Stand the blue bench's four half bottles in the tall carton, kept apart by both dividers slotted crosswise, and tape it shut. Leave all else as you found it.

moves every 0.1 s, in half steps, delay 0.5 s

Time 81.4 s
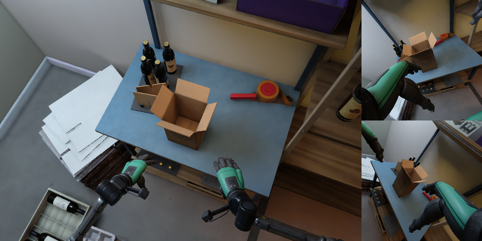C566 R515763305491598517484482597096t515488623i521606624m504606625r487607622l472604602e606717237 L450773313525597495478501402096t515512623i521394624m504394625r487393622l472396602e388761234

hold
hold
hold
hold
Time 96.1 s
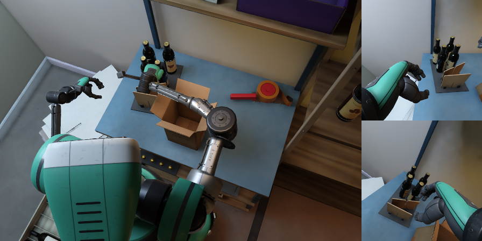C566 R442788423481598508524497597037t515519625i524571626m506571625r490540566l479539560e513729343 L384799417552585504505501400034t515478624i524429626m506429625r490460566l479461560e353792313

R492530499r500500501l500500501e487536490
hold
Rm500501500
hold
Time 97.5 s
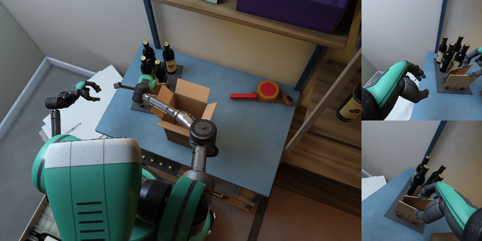C566 R432813426481598510525495597031t515524624i524570625m506570625r490540566l479539560e499752342 L380804417556583506512500401031t515476624i524431626m506430625r490460566l479461560e355794310

R500540497t500502500e490526490
R500552497500502500500t501513497i499493499m500494498r500500498l500500498e485540484
R500552497t500503500i500496500m500496500r499500500l500500499
R502548499i500499500m500499500
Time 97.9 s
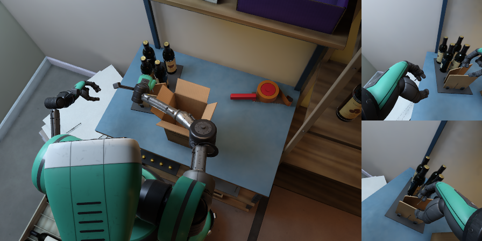C566 R431813426481598510525495597031t515524624i524570625m506570625r490540566l479539560e499752342 L380804417556583506512500401031t515476624i524431626m506430625r490460566l479461560e354794310

R502538499t500505499i500497499m500497499r500500499
R500522500t499498501i500499500m500499500r500500501l500500501
Rt500504500i500498500m500498500r501500500l501500500
Rt501513496i499493498m500493498r500501498l501501498
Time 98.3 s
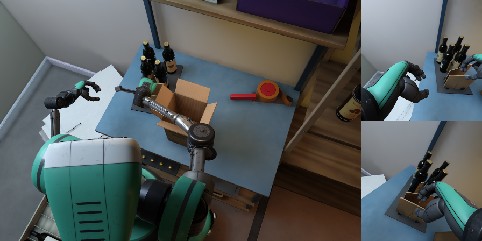C566 R431821426481598510525495597020t516531623i523566625m506566624r490540565l479539559e497757341 L380804417556583506512500401031t515476624i524431626m506430625r490460566l479461560e355793310

Rt500502500i500499500m500499500r500501500l501500500
Rt499497501i501501501m500501501r500500501l500500501
Rt499496503i501500502m500499502
hold
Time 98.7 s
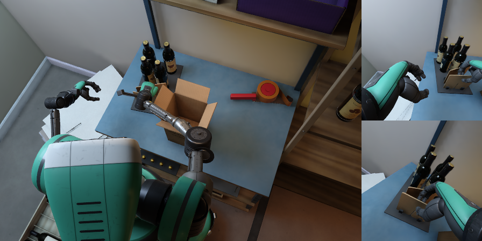C566 R432828426481598510525495597018t515531624i523564625m506564624r490540566l478539559e495761339 L380804417556583506512500401031t515476624i524431626m506430625r490460566l479461560e355793310

Rt500503500i500495500m500496500
Rt500505500i500494500m500495500
Rt500505500i500494500m500495500
Rt500504500i500494500m500495500
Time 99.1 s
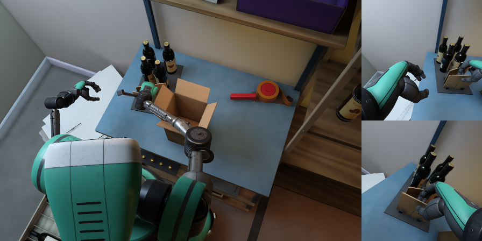C566 R432828426481598510525495597013t515534623i524562625m506562625r490540566l479539559e495761339 L380804417556583506512500401031t515476624i524431626m506430625r490460566l479461560e355793310

Rt500505500i500495500m500495500
Rt500505498i499496498m500498499
Rt502516493i498492496m500494496r500500498l500500498
Rt503526488i497488494m499490494r500500497
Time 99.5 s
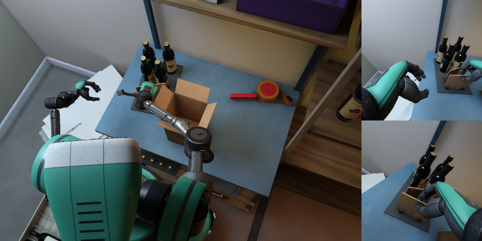C566 R432827426481598510525495597004t515537624i524556626m506557625r490540566l479539560e495761339 L380804417556583506512500401031t515476624i524431626m506430625r490460566l479461560e355793310

Rt504528487i496487494m499489494l501500497
Ri496486494m499488494r500500497
Rr500500497l501501497
Rr500500497
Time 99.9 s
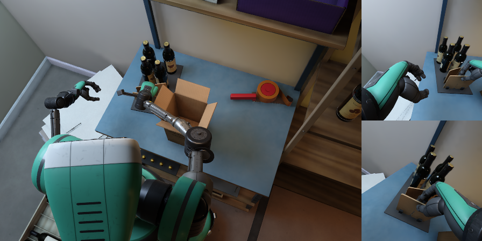C566 R432827426481598510525495597000t515539625i524553626m506554625r490540566l479539559e495761339 L380804417556583506512500401031t515476624i524431626m506430625r490460566l479461560e355793310

Rr500500497l500500498
Rr500500497l500500498
R500494500
R500476500
R500454500r499501498l500501498
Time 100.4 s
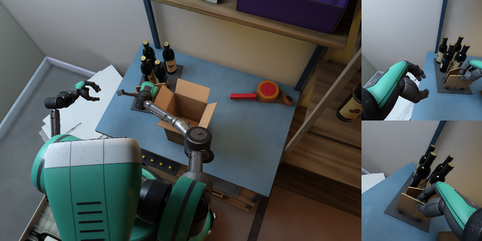C566 R432828426481598510525495597000t516541624i525553626m507553625r490540562l479539556e495761339 L380804417556583506512500401031t515476624i524431626m506430625r490460566l479461560e355793310

R499436498500496500500
R497426500500492500500e526468511
R495410504500484500500r500502499l500501499e527460513
R490400507500474500500e527452513
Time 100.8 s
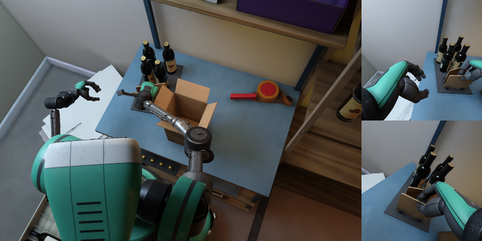C566 R432827426481598510525495597000t516541624i526553625m507553625r491540558l479540553e495761339 L380804417556583506512500401031t515476624i524431626m506430625r490460566l479461560e355793310

R489392508500466500500e525446514
R486390505500464500500e524440512
R489396496501462502500e527440510
R492404486501462502500e529442506
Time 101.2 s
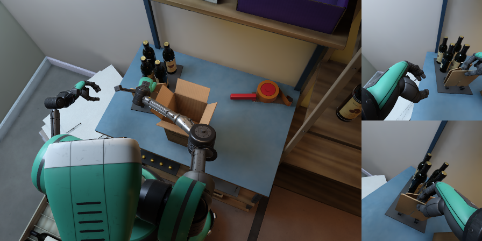C566 R431815426481598510523495597000t516540624i526552625m508553625r490541557l478541551e499756341 L380804417556583506512500401031t515476624i524431626m506430625r490460566l479461560e355793310

R493420470500462500500
R496436458500462500500
R499450446500462500500
R500458440500462500500
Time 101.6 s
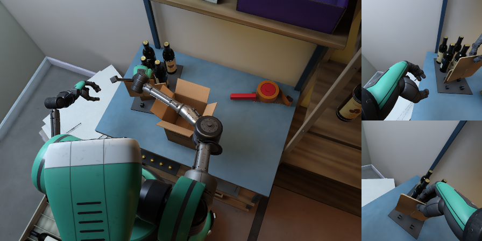C566 R429794427479598506502495600000t516540624i526552625m508553625r490542556l478542551e504745344 L380804417556583506512500401031t515476624i524431626m506430625r490460566l479461560e355794310

R500462436500460500500
R500464436500460500500
R501462437498462501500
R501462437498462501500e526492488
